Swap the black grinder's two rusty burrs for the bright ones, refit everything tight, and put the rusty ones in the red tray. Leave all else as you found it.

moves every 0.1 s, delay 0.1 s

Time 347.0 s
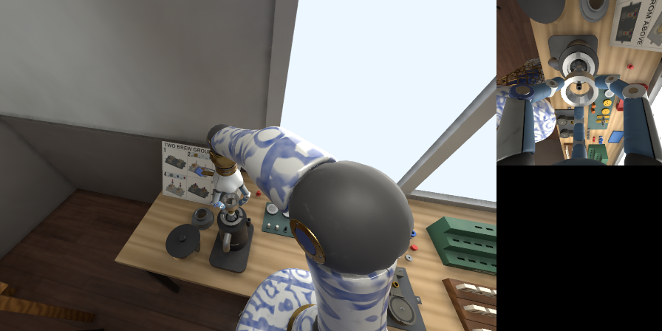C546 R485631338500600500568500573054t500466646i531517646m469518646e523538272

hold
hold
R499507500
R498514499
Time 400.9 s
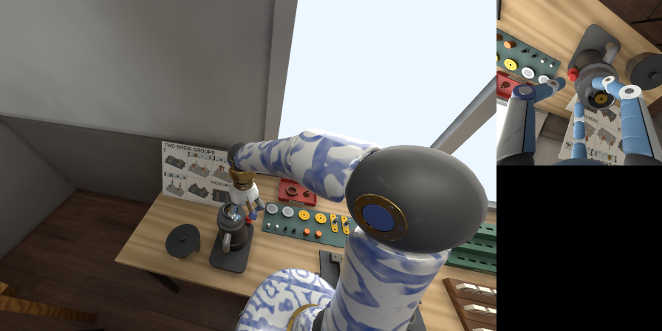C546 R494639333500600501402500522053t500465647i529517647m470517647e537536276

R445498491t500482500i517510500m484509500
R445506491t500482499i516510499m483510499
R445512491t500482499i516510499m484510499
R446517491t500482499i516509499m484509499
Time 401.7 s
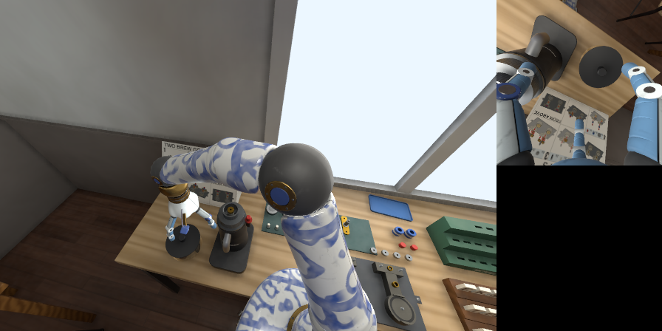C546 R450647325501600500402501522142t500421647i569540647m431540647e515549291

R471543496
R484537498
R493527499
R499514500
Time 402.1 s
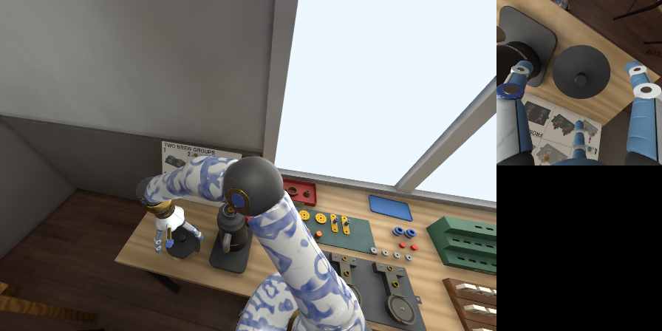C546 R437664323501600500402501522142t500418646i571541647m429541647e502560297

R501505501
hold
hold
R500507500
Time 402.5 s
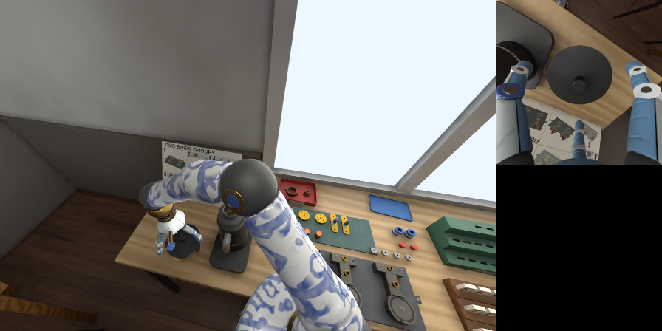C546 R437667323500600500402500522142t500418646i571541647m429541647e501562298

R500514500
R500518500
R500518500
R500518500
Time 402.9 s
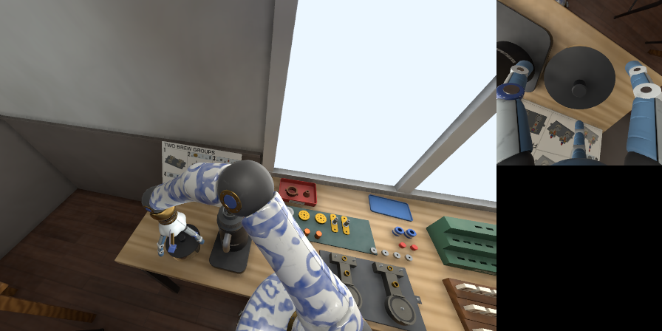C546 R437672323500600500403500522142t500418646i571541647m429541647e500564299

R500519500
R500518500
R500515499
R500509500
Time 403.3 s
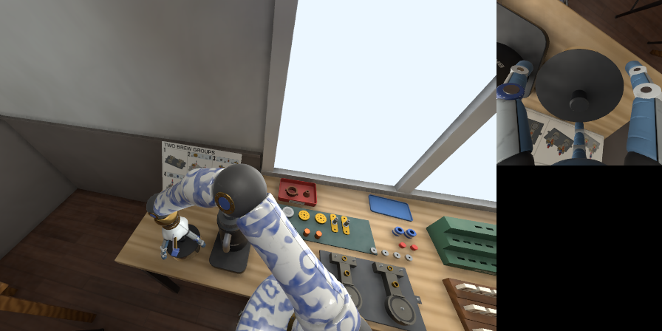C546 R436681323500600500402500522142t500418646i571541647m429541647e497568301

hold
hold
hold
Rt500506500i496497500m504497500
hold
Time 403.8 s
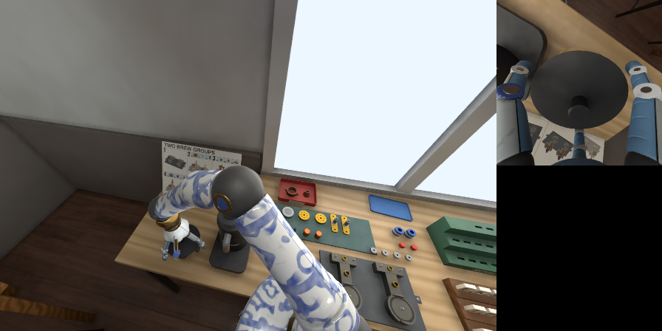C546 R436683323500600500402500522142t500421647i569540647m431539647e496569301

Rt500505500i496498500m504498500
Rt500504500i496498500m504498500
Ri496498500m504498500
Rt500503500
Rt500503500i497498500m503498500
Ri497498500m503498500
Rt500503500i497498500m503498500
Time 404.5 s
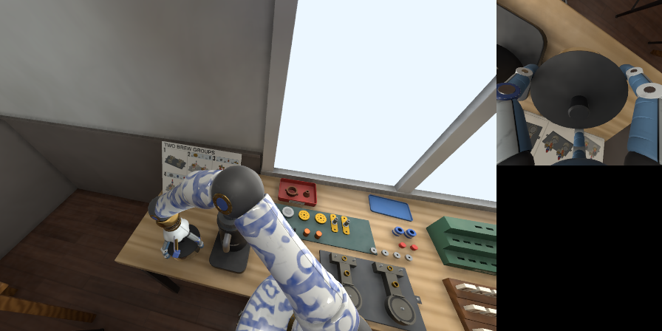C546 R436683323500600500402500522126t500428647i561535647m438535647e496569301

Rt500498500i497498500m499501500
Rt500501501m503498501
Rt500509502i489493502m513493502
Rt500518502i480489502m522487502
Rt500520501i476486501m524486501
hold
Rt500516501m524485501
Rt500516502
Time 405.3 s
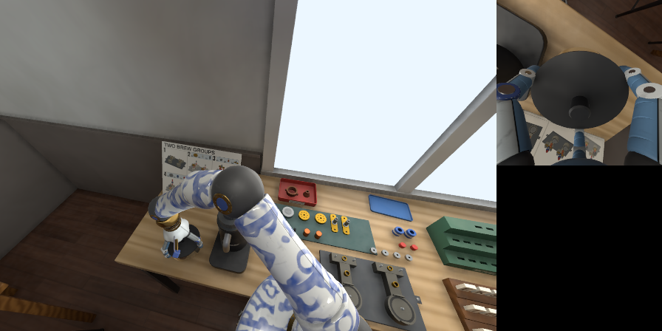C546 R436683323500600500402500522121t500431647i559534647m440535647e496569301

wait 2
R500491500
R500480500
R502467500500500501500
R503456500
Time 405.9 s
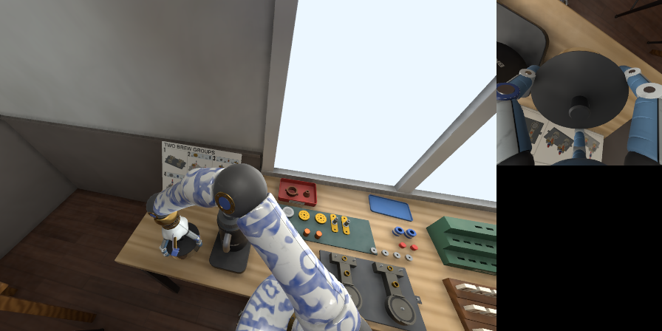C546 R437678323500600500402500522122t500431647i559534647m440535647e497567300

R505450501
R507447503
R511447505
R514448506
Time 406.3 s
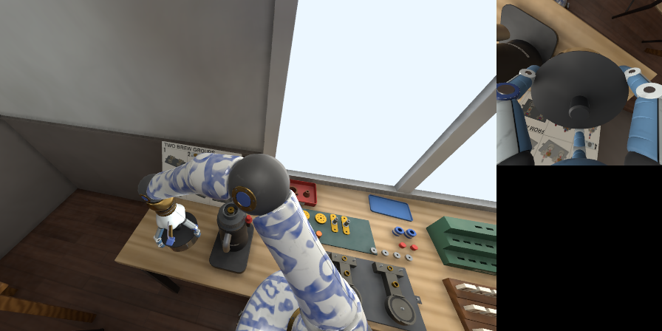C546 R439656324499600500402499522122t500431647i559534647m440535647e505557296

R517449507
R521451509
R525453511
R529456512
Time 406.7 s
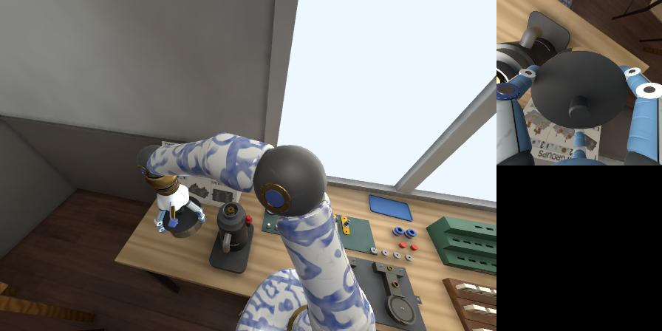C546 R447635327499600500402499522122t500431647i559534647m440535647e515548290

R533459513
R536463515500500499500
R539467517
R542472518
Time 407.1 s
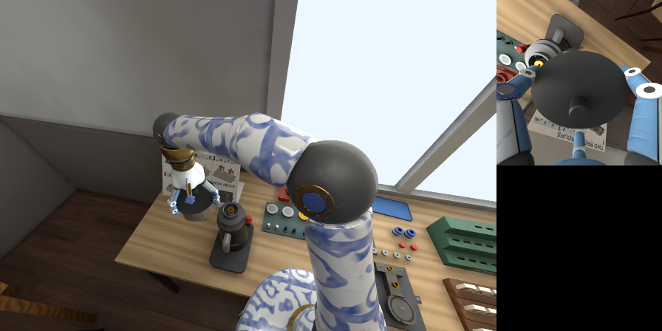C546 R461618333499600500402499522122t500431647i559534647m440535647e524542285

R544479519i476487501m523484501
R543487518
R533496514
R522503509
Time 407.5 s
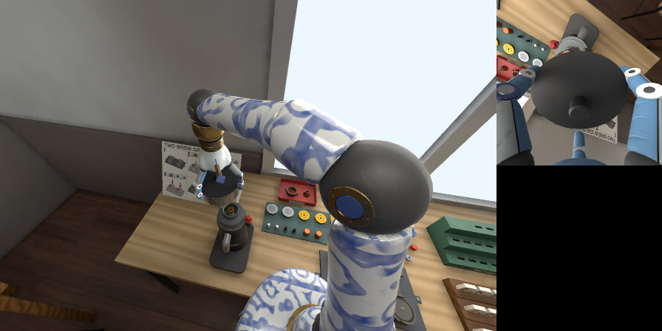C546 R479611341499600500402499522121t500431647i559534647m440534647e532539280

R510504504
R503501501
hold
R500499500
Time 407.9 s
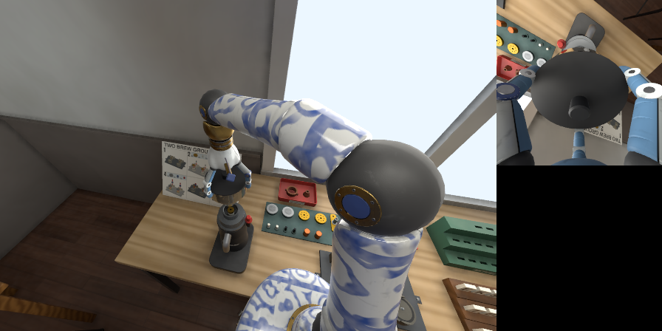C546 R483612343499600500402499522121t500431647i559534647m440534647e534538280

hold
R501500498
R501500495
R502500494
R502501494
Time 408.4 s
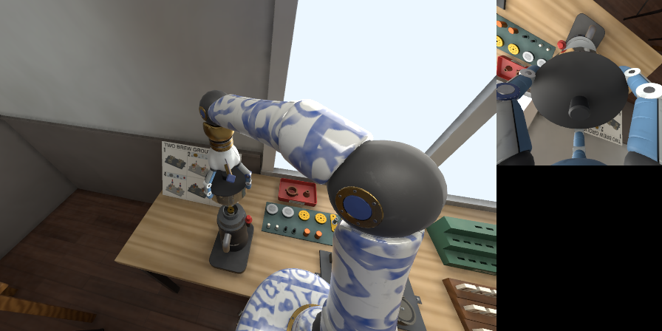C546 R483613342500600500402500522121t500431647i559534647m440534647e534538279

R501501495
R501501495
R501501495
R502501494
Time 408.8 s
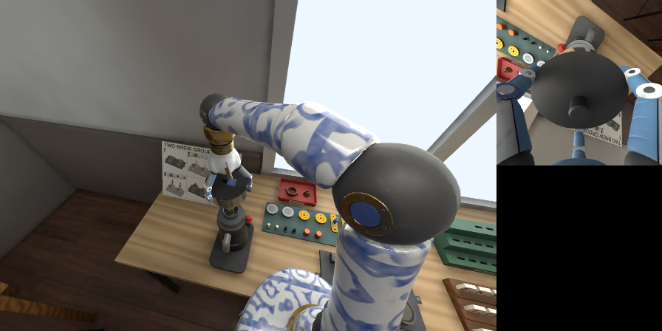C546 R484613340500600500402499522121t500431647i559534647m440534647e535537277

R502501495
R501502495i477486501m524486501
R501503496
R501503497
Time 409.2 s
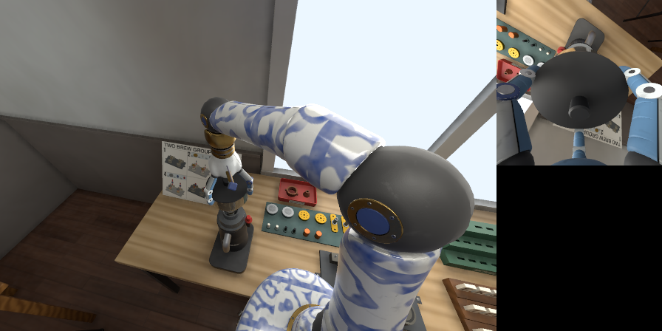C546 R484615337500600500402500522121t500431647i559534647m440534647e535536275

R501503498
R501504499
R500505499
R500505500
